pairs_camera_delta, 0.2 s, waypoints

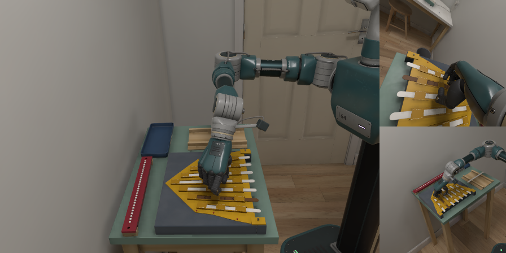R 85 170 814, 7 87 50, -43 48 -77, 12, tips 17 28 106, 17 66 108, 6 43 74, -10 40 66, -21 39 59. Base. Camera 1472, -7 -87 -49

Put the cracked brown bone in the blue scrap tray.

position x=+31 y=+2 z=-8 rotation rx=-0.7 ry=-8.2 rz=-4.7 grip=-1 thumb thumb_x=+0 thumb_y=+0 thumb_z=+0 index index_x=+0 index_y=+0 index_z=+0 middle middle_x=+0 middle_y=+0 middle_z=+0 ring ring_x=+0 ring_y=+0 ring_z=+0 little little_x=+0 little_y=+0 little_z=-1 | base forward=+0 left=+0 turn_left=+0.0
